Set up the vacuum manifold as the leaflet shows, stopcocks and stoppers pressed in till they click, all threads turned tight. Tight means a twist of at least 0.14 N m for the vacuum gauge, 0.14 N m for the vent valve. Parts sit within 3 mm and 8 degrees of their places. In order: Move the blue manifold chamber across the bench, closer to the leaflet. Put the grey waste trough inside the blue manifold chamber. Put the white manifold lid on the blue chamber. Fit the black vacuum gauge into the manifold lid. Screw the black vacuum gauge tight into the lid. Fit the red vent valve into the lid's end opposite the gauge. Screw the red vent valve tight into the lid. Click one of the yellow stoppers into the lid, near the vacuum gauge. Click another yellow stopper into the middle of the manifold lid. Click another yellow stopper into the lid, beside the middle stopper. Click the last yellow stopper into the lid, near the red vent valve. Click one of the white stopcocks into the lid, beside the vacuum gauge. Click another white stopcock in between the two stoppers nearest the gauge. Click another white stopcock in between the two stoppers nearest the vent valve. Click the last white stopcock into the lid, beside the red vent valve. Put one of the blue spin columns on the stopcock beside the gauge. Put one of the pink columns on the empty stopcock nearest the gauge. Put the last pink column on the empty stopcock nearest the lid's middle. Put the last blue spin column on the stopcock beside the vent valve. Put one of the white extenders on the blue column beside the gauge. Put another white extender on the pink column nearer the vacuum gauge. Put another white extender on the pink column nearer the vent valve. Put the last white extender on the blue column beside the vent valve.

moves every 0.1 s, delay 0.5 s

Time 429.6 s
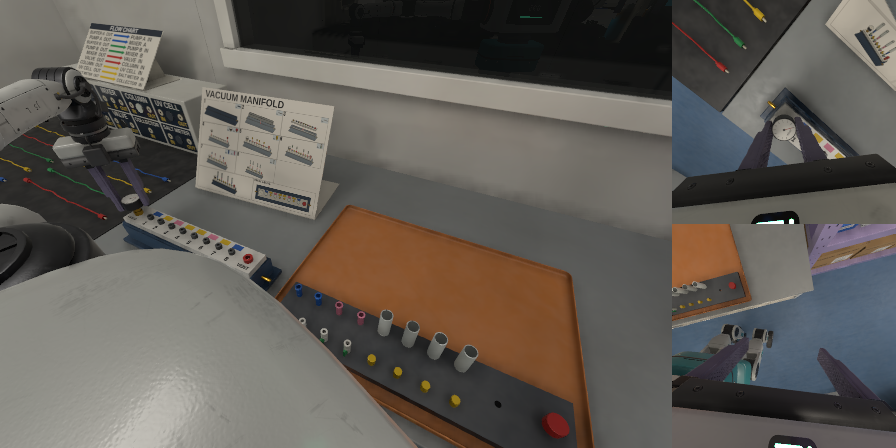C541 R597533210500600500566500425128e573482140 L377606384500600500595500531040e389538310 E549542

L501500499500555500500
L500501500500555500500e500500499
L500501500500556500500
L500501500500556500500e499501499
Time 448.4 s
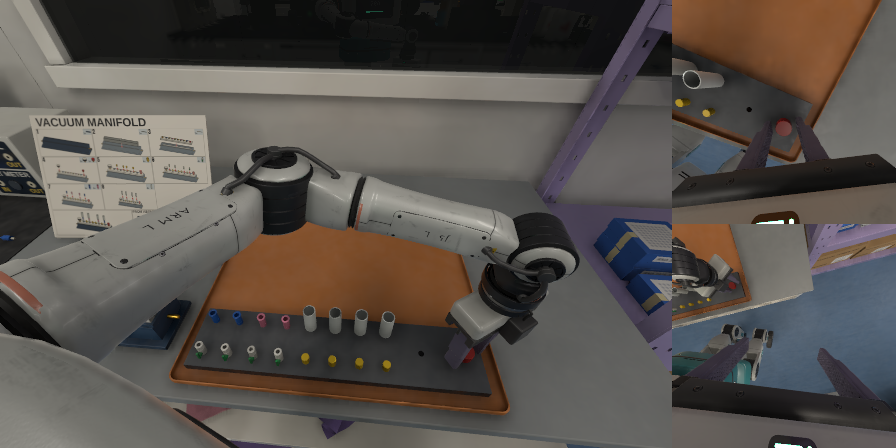C541 R597533247500600500590500455128e601482174 L554624305500600500589500545036e481548319 E527542

L497478503
L486472512
L474474522
L465481531
L461489534
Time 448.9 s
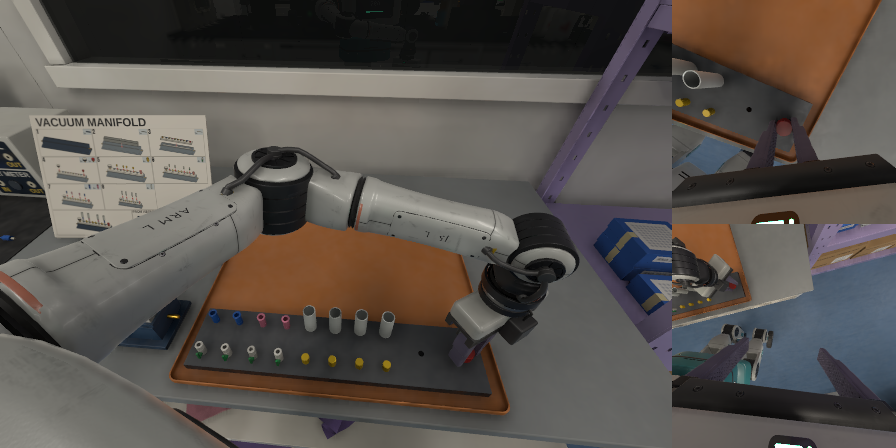C541 R597533247500600500590500455128e601482174 L554623305500600500589500545026e481548319 E527542

L460493535
L459495535
L457495533
L455495529
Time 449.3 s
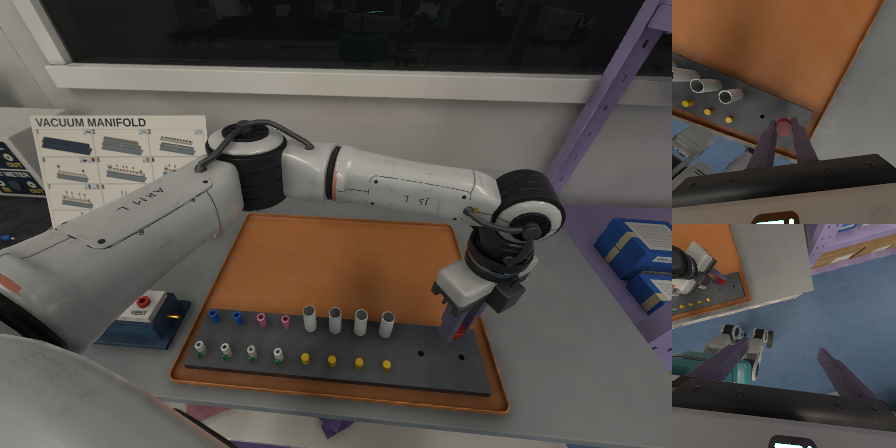C541 R597533247500600500590500455128e601482174 L547612312500600500589499545026e474542323 E527542

L452495521
L449495513
L448495504
L447495497
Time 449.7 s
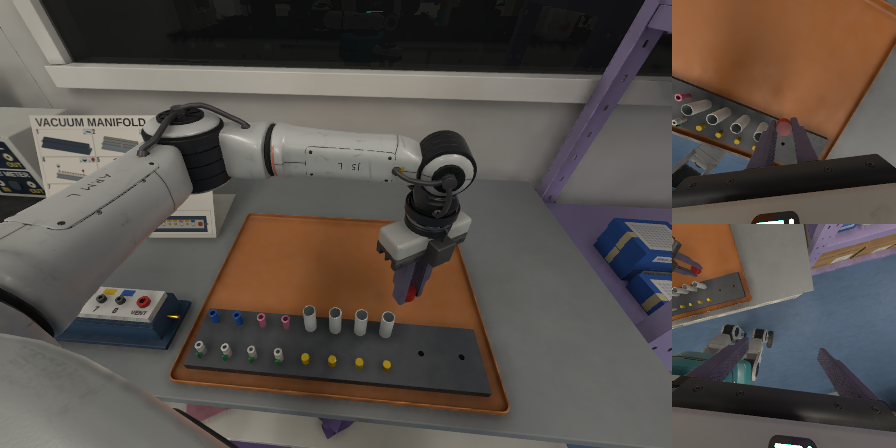C541 R597533247500600500590500455128e601482174 L529609327500600500589500545026e456540328 E527542

L447495493
L447496492
L448500493
L451504493
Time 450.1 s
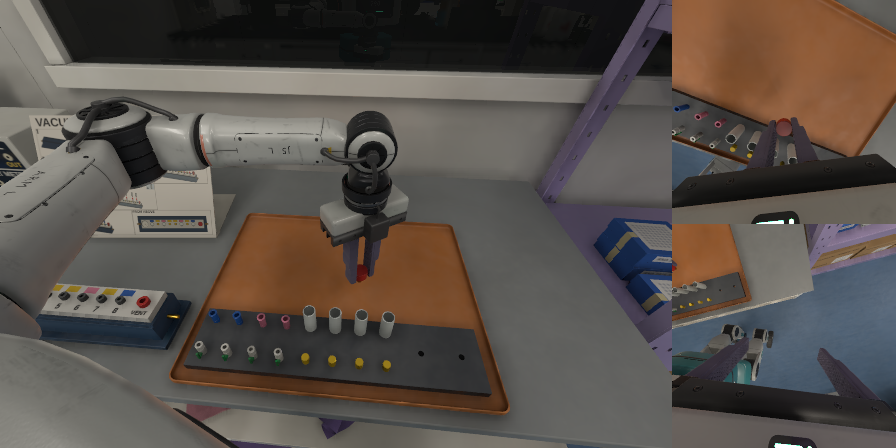C541 R597533247500600500590500455128e601482174 L507607334501600500589499545026e435539329 E527542

L464510495
L478514497
L490511498
hold
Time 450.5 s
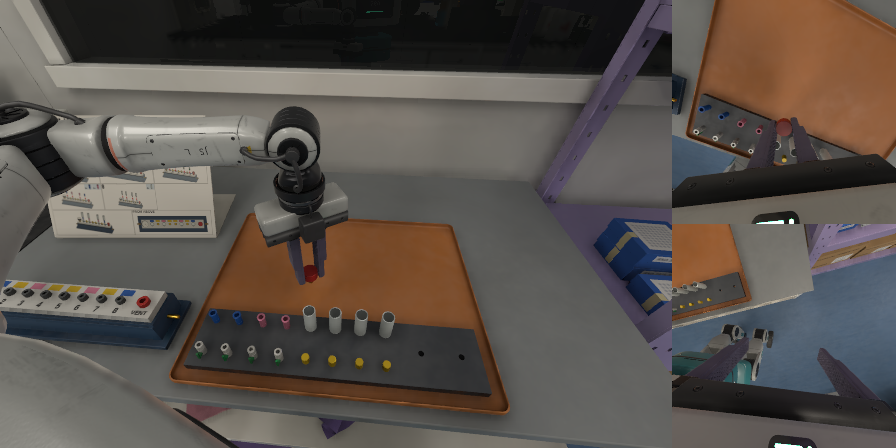C541 R597533247500600500590500455128e601482174 L484605331501600501589499545026e412538322 E527542

hold
hold
B500500505
B500500518
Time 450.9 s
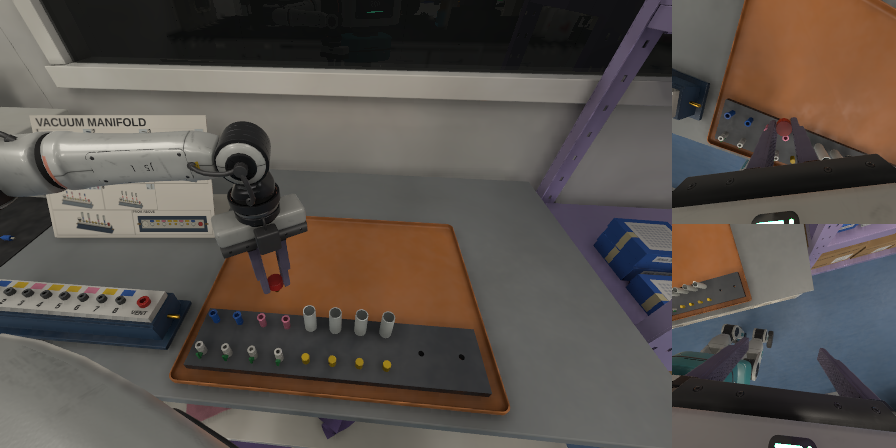C541 R597533247500600500590500455128e601482174 L470609329500600500589500545026e398539314 E527542

B500500536
R499500501 L499500500 B500500551
B500500558
L499500500 B500500557
R500500500 B500500549
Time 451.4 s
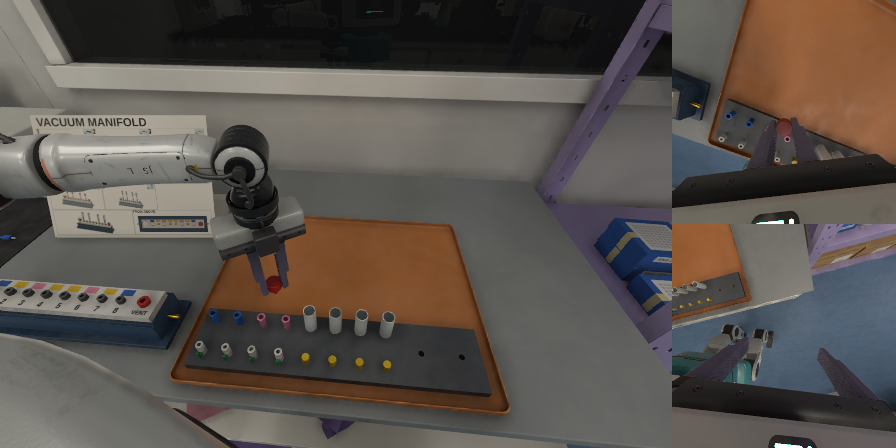C541 R597533247500600500590500455128e601482174 L470610329500600500589500545026e397540313 E527542

B500500534
B500500516
R501500499 L502500500
Le502496502
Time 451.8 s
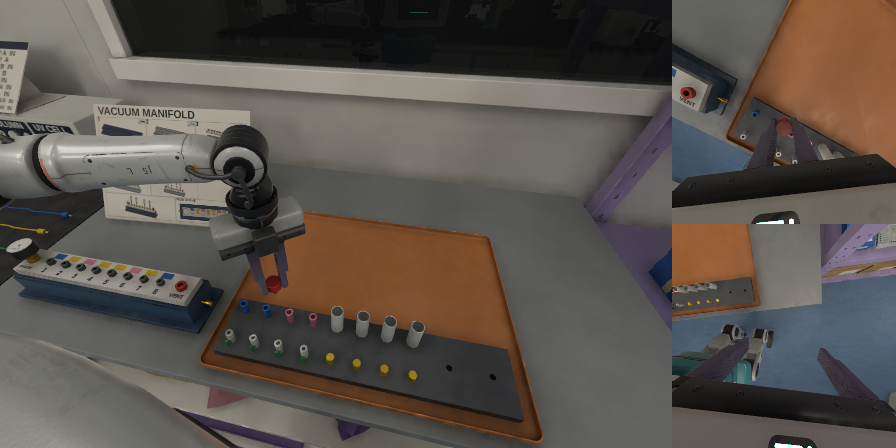C541 R597533248500600500590500455128e601481174 L470610329500600500589500545026e397540313 E527542

hold
hold
hold
L493492502
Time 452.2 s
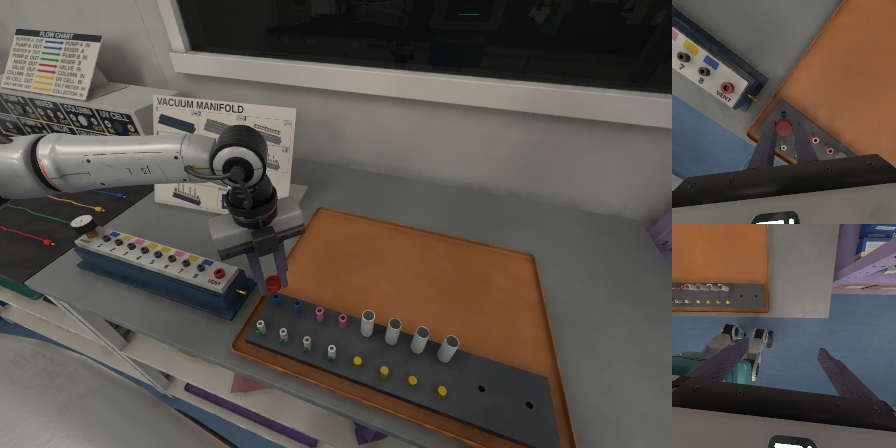C542 R597533248500600500590500455128e601481174 L470610329500600500589500545026e397540313 E527542

L485484504500499500500
L477481507500493500500
L470483509500486500500
L463484511500482500500
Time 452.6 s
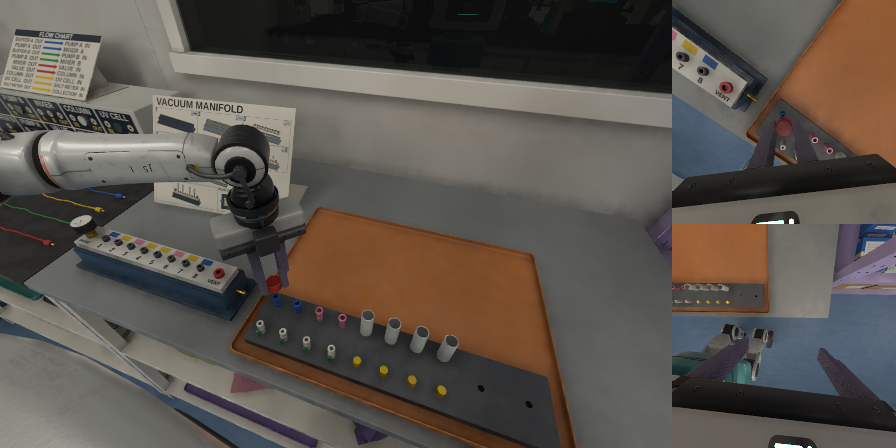C541 R597532247500600500590500455128e601481174 L470610329500600500589500545026e397538313 E527542

L458485512500481501500
L460490512500484501500
L467497510500487500500
L479508506500493501500
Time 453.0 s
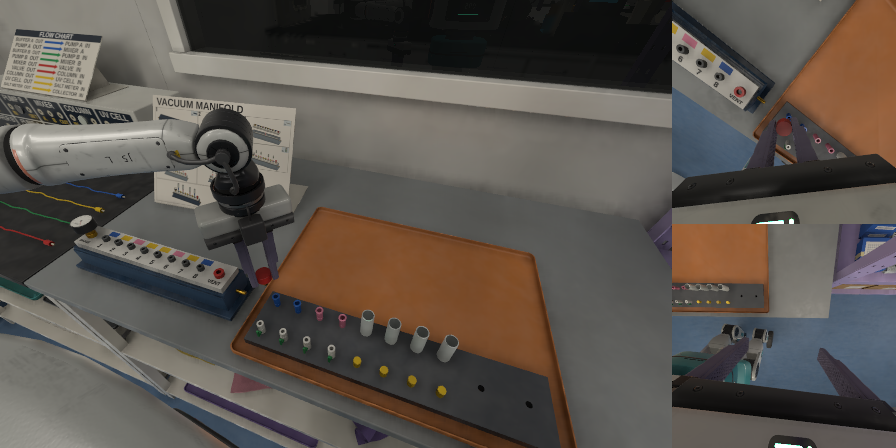C541 R597532247500600500590500455128e601481174 L465604331500600500587500549026e392537310 E527542

L490515503500498501500
L497511501
hold
hold
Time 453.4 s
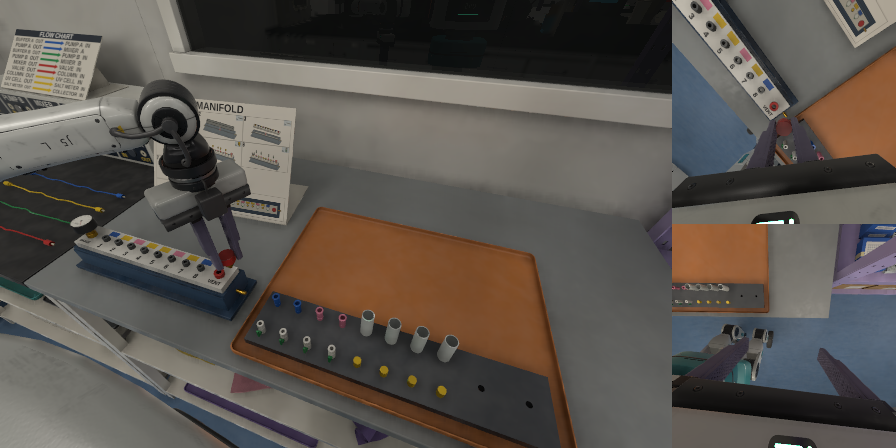C541 R597532247500600500590500455128e601481174 L448598336500600500571500570026e382536299 E527542

L500503499
L500506500
L500507500
L500506500
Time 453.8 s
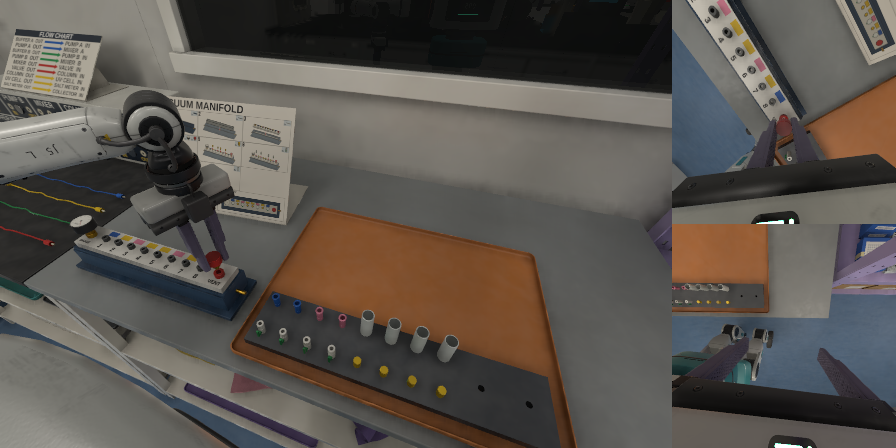C541 R597532247500600500590500455128e601481174 L442602337500600500567500574026e380537295 E527542

L500506500
L500505500
L500503500
hold
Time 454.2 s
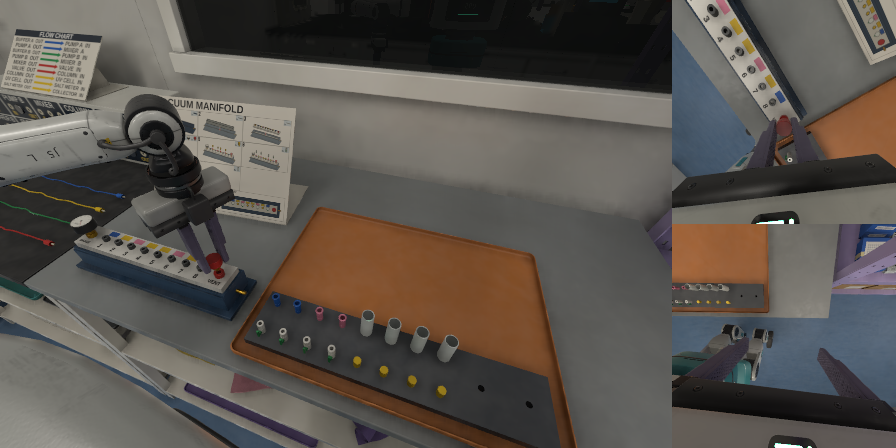C541 R597532247500600500590500455128e601481174 L442604337499600500567500574026e380537295 E527542

hold
L500501500500522500500
L500501500500544500500
L500501500500553500500
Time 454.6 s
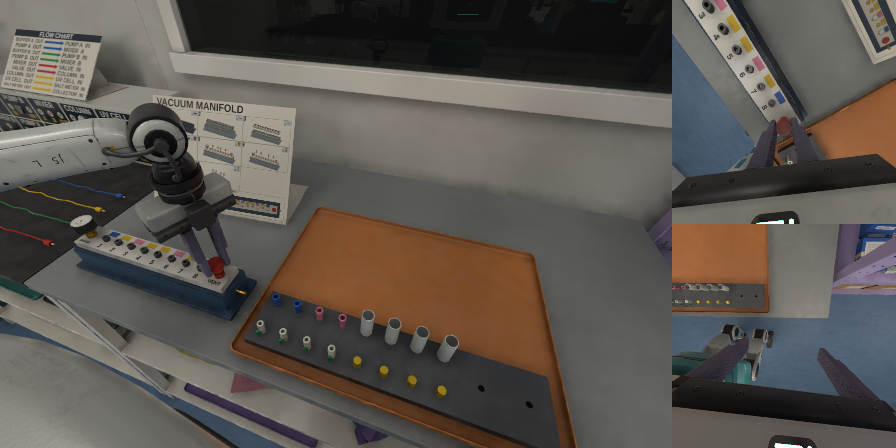C541 R597532247500600500590500455128e601481174 L442606337500600500567500574026e380537295 E527542

L500501500500554500500
L500501500500553500500
L500501500500553500500
L500501500500553500500
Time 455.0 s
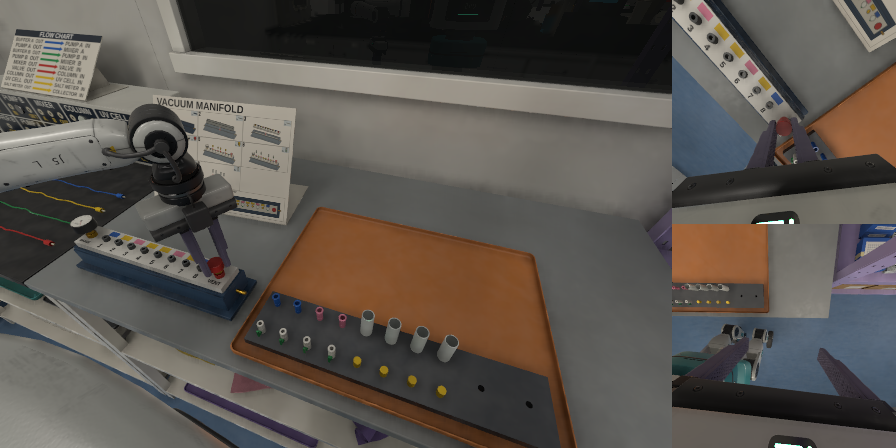C541 R597532247500600500590500455128e601481174 L442606337500600500582500558026e380537295 E527542

L500501500500553500500
L500502500500553500500
L500502500500553501500
L499502500500553501500
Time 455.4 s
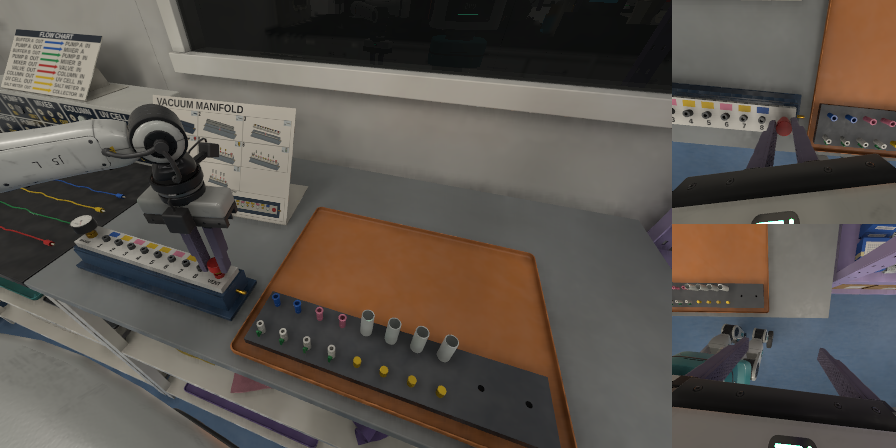C541 R597532247500600500590500455128e601481174 L442606337500600500598500482026e380537295 E527542

L499502500500553500500
L499502500500553500500
L499502500500553501500
L499502500500553501500
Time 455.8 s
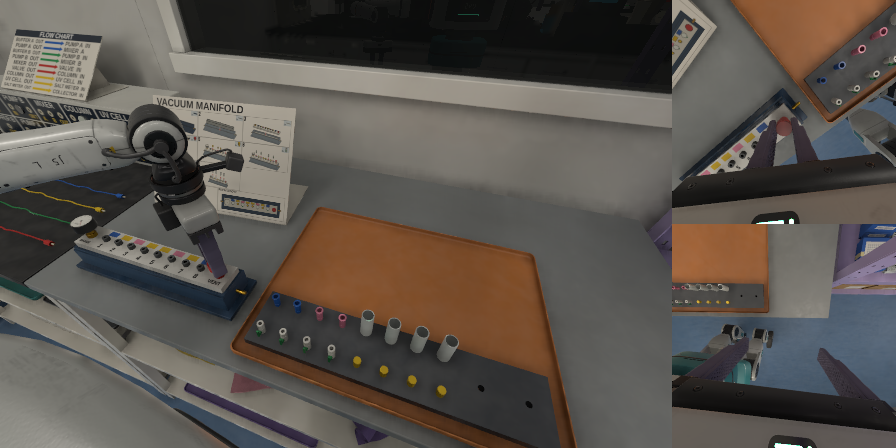C541 R597533247500600500590500455128e601481174 L442606337500600500556500417026e380538295 E527542

L499502500500553500500e500497500
L499502501500553500500
L500502501501553501500
L500502501501553500500
